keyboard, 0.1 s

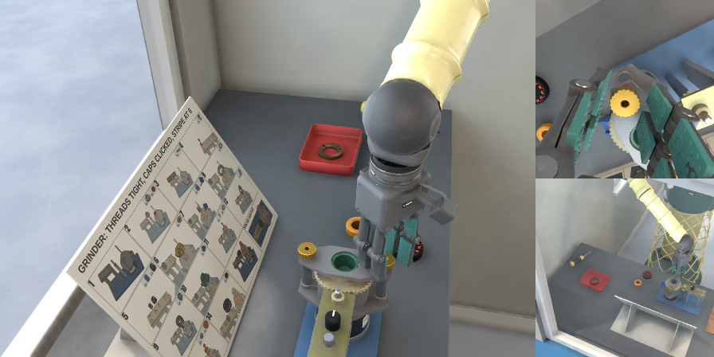R 138 586 545, 0 100 0, -85 1 -53, 37. Base. Camera 760, -3 63 78, 100 5 0

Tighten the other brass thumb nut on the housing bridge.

> q12
